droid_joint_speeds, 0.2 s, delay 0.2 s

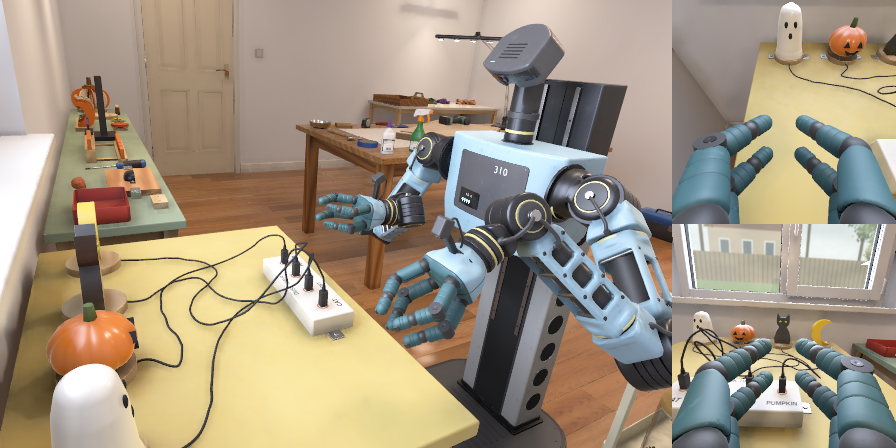R joints 14 26 -52 139 -51 -70 145, 476 -85 887, 100 1 9, 0 -100 6, 22, tips 19 -19 131, 19 19 131, -19 19 131, -19 -19 131. L joints 25 47 -7 127 35 -84 121, 556 294 873, 82 0 -57, 0 -100 0, 22, tips 18 19 131, 19 -19 131, -19 -19 131, -19 19 131. Torso joints 482. Base. Camera 871 679 1187, -45 -82 -35, -89 46 7

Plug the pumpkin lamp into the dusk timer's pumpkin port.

[0.00, -0.01, -0.01, -0.01, -0.01, 0.00, 0.00, 0.80, 0.000, 0.000, 0.000, 0.000, 0.000, 0.000, 0.000, 0.000, 0.000, 0.000, 0.000, 0.000, 0.00, 0.00, 0.00, 0.00, 0.00, 0.00, 0.00, 0.80, 0.000, 0.000, 0.000, 0.000, 0.000, 0.000, 0.000, 0.000, 0.000, 0.000, 0.000, 0.000, 0.000, 0.000, 0.000, 0.00]
